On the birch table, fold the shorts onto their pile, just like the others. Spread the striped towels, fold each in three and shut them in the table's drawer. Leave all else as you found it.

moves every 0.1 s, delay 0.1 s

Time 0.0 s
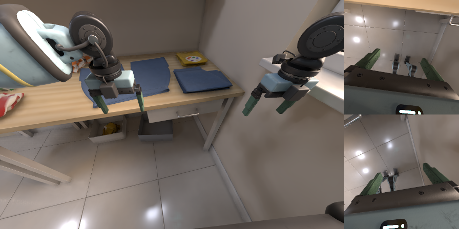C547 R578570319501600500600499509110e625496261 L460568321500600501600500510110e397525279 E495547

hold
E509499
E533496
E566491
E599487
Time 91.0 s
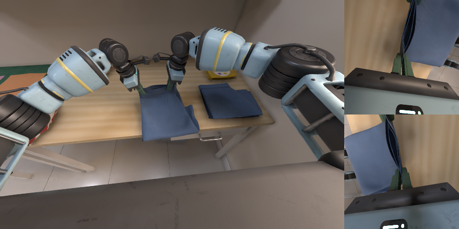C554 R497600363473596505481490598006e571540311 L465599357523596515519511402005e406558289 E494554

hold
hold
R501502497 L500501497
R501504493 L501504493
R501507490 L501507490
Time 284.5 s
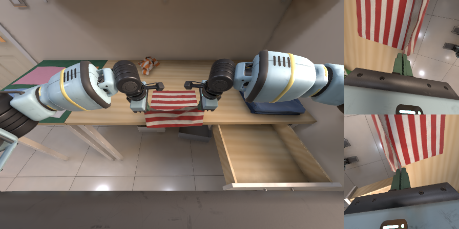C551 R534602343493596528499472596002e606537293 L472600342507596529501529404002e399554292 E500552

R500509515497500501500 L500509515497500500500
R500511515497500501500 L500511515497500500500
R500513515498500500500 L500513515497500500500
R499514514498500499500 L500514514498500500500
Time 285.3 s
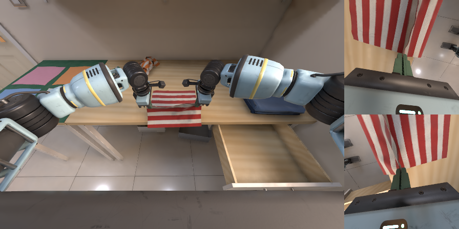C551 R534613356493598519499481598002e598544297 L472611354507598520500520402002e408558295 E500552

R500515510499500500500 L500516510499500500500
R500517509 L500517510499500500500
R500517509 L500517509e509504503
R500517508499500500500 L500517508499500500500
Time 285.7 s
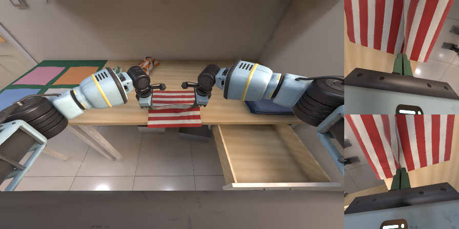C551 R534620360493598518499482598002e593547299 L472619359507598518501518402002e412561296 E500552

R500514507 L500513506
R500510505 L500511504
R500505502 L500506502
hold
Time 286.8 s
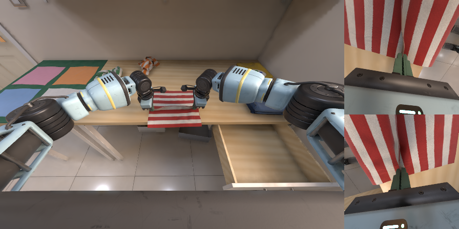C551 R534626363493598517499483599002e590551300 L472624361507598517500517402002e415564297 E500552

R500501499499500500511 L500501504499500500510
R499501501 L500501505499500500500
R500501504499500500520 L500501505499500500518
R500501506 L500500505500500500500
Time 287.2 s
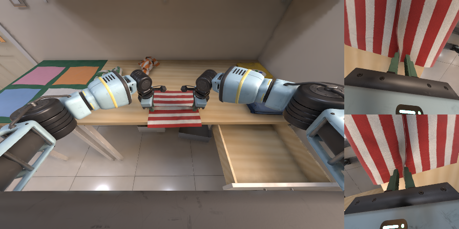C551 R534626362493599516499484599024e589552300 L472625363507599516500516401024e418563298 E500552

R499500507500500500511 L500500506500500500511
R499500508 L500500507
R500500508500500500505 L500500507500500500505
R500500509 L500500507501500500500
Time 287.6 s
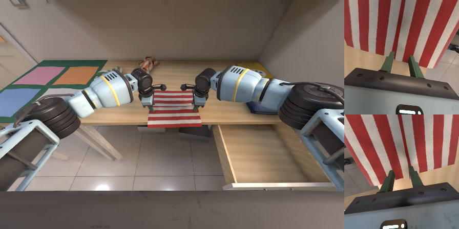C551 R534627366493599515499485599044e586553301 L472625366507599515500515401044e421563298 E500552

R500499510501500500500 L500500507
R500499511502500500500 L500500509501499500500
R500500512 L500499509502500500500
R500500512502500500500 L500499509
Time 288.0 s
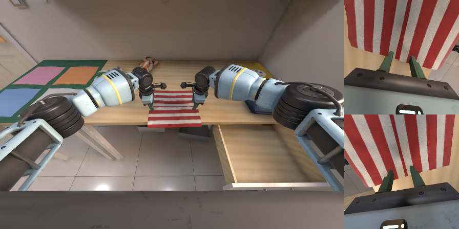C551 R534626370493598517499483599044e582554301 L472625370507598517501517401044e423563299 E500552

R500499510502500500500 L500499508502500500500
R500497507503500500500 L501498505503500500500
R499494504503500500500 L500494503503500500500
R500485502504500500500e509488499 L499485502504500500500
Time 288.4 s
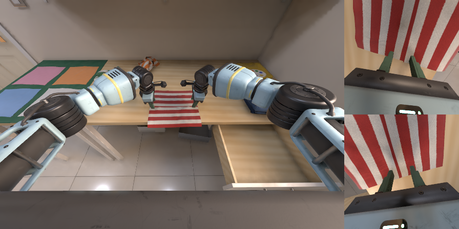C551 R534626374493598519499481598044e581554302 L472624372507598520500520402044e424563299 E500552

R500477501506500500500e514483499 L499478501506500500503
R501476499507500500500e516484498 L500477500507500500500
R500479497508500500505 L500478498508500500505
R501481490510500500500 L500481490510500500500
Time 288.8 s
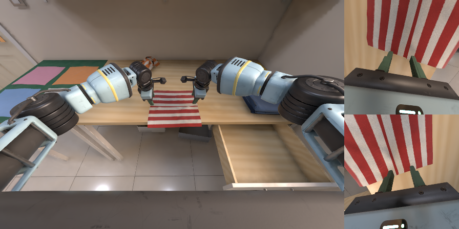C551 R534616374493595529499471596045e588546301 L472615373507595529500529404050e417559299 E500552

R501483480511500500503 L499483480511499500503e471494492
R501483472512500500500 L500484471512500500500e469494490
R500485467512500500504 L500486467512500500504
R500490466511500500500 L500490466512500500500
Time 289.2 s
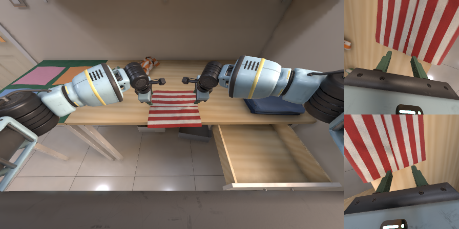C551 R534609367493590543499456590053e598542297 L472608365507590544501544410053e407557295 E500552

R500493468512500501500 L500493468512500500500
R500499470511500500500 L500498470511500500500
R500503471511500500503 L501502472511500500503
R500506473511500500500e509508494 L500506473510500500500
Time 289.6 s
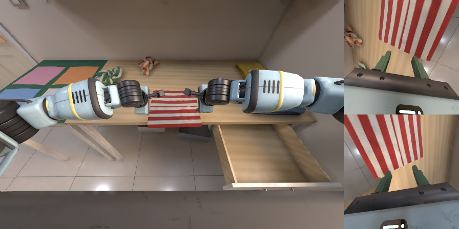C551 R534606352492580559499441581057e608542292 L472605350507580560501560420057e397559290 E500552

R501510474511500500500 L500509473510500500500
R500513474511500500500 L500512474511500501500
R500515474510500500500 L500515475511500500500
R500514478509500500500 L500514478509500500500
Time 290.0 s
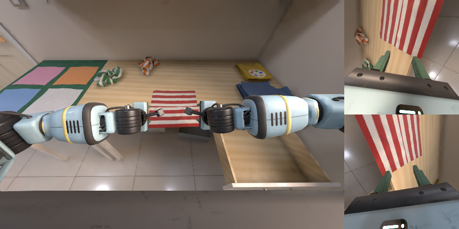C551 R534610340492569572499428569060e611548290 L472609338506569572501572431060e394565286 E500552

R500512484507500500503 L500512483507500500503
R500507492 L500507492
L500502498
R500500500
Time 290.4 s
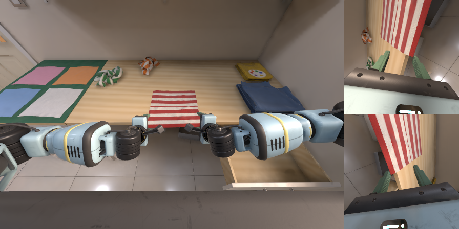C551 R534615333492562578500421562063e612555289 L472613331507561579501579439063e393571283 E500552

hold
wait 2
R500505497503500500504 L500505497503500500504e501502500
R500510494506500500511e496511500 L501510493506500500511
R500515493508500500500e494516500 L501514492508500500500
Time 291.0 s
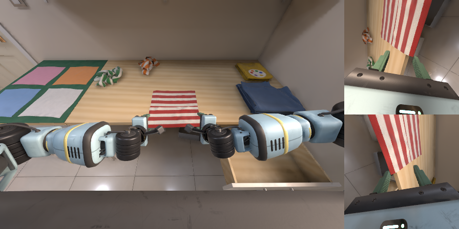C551 R535616331492559580499420560071e611557288 L472615330506559581501581441073e393573282 E500552

R500517494510501500506e494521499 L500516492510500500507
R500518496511501500500e493523498 L500518494511500500500
R500516498511500500500e493520497 L501516498510500500500
R500517502509500500500e493517498 L500517502509500500500
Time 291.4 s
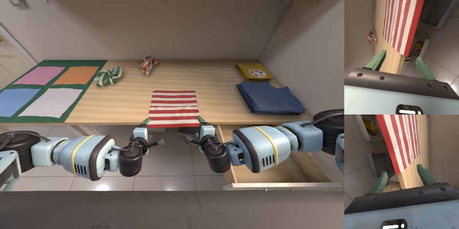C551 R535623329493546588500411547080e608566288 L473622327506546588500589454081e395580279 E500552

R500518506507500500500 L500517506507500500500
R500515510506500500500 L500515509506500500500
R500511512506500500500 L500510511506500500500
R500506512 L500506511
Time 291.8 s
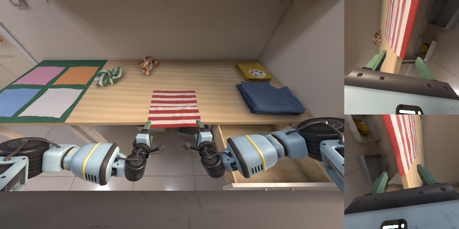C551 R534630332492537592500407537080e606571287 L473628330506537593500593463081e396584278 E500552

R500501511501500500500 L500502512501500500500
R500499512 L500500513
R500500513 L500500513
R500500514e497495504 L500499514
